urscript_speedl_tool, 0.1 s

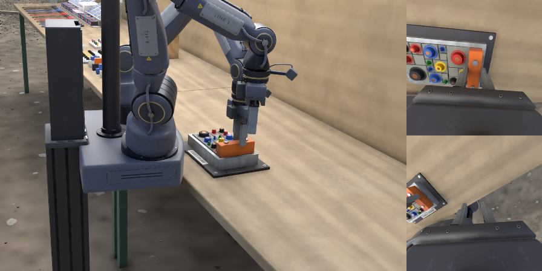R 146 451 1279, 0 100 0, -3 0 -100, 33. L 142 592 1546, 0 100 0, 43 0 -90, 29. Base. Camera 1534, 2 35 94, 100 -5 0

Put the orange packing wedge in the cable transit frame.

speedl(in_tool([0.000, 0.000, 0.000, 0.00, 0.00, 0.00]), a=5) # right
rq_move(178) # right
speedl(in_tool([0.003, -0.003, 0.024, 0.00, 0.00, 0.00]), a=5) # left
rq_move(212) # left
set_base([0.000, 0.000, 0.00])
